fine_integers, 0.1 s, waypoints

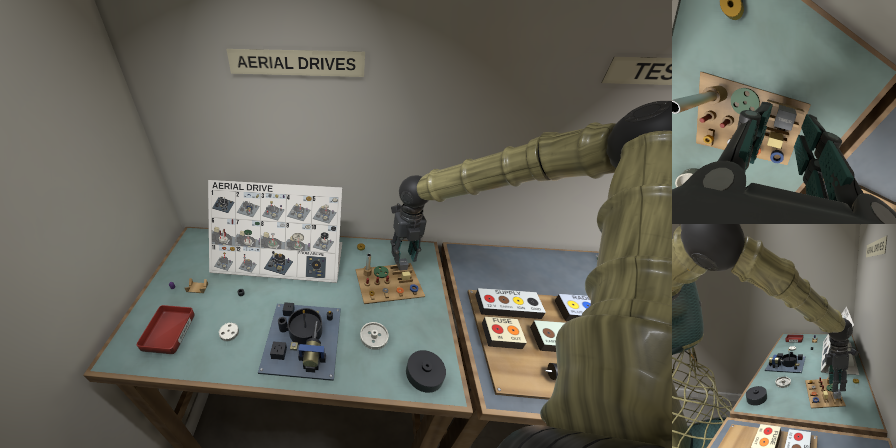R 687 -574 904, -1 0 -100, -33 -94 0, 42. Base. Head -28 39. Camera 126 -41 1634, 69 -36 -64, -46 -89 0
68686,-57439,90355,-30951,5294,143,4177,0,0,0,-4800,6875

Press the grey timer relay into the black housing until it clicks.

68691,-57379,90340,-30961,5302,130,4177,-2,0,-6,-4726,6857
